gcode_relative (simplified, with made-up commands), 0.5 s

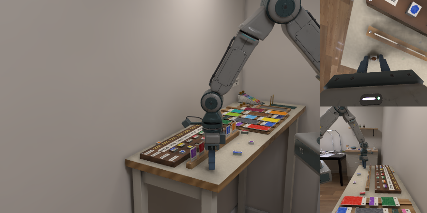R 497 -48 -2, 0 0 -100, -21 -98 0, 32. Base. Camera 756 1027 491, -8 -96 -25, -100 9 -2

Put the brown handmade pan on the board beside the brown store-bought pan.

G91 G1 X-0.6 Y-0.6 Z0.2 A0.0 B0.0 C0.0 S16.6
